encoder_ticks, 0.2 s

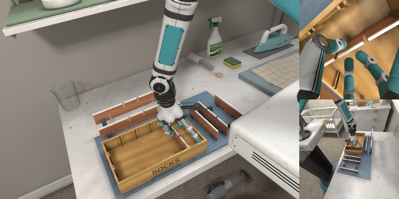R joints -26 44 118 -18 24 -40, 453 161 91, -1 -14 -99, 11 98 -14, 25, tips 0 -20 147, 113 -36 129, 12 16 147, -12 17 147, -111 -36 131. Torso joints 798. Camera -40 501 712, 71 -36 -61, -53 -84 -13
1748,2547,3385,1840,2316,1594,25,0,-20,147,113,-36,129,12,16,147,-12,17,147,-111,-36,131,798

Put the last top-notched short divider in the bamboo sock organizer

1803,2495,3438,1863,2300,1518,25,0,-20,147,113,-37,129,13,17,147,-12,16,147,-113,-37,129,798
